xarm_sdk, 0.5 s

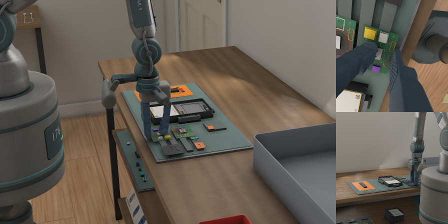R 412 100 28, -1 0 -100, -95 -31 1, 27. Base. Camera 574 -1356 706, -7 92 -39, 100 6 -4
arm.set_servo_cartesian([411.5, 100.2, 28.5, 179.7, 0.0, -72.2])
arm.set_gripper_position(257)
base.move(0.0, 0.0, 0.0)

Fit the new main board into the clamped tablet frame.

arm.set_servo_cartesian([411.8, 101.1, 39.3, 179.5, 0.0, -72.3])
arm.set_gripper_position(221)
base.move(0.0, 0.1, 0.0)
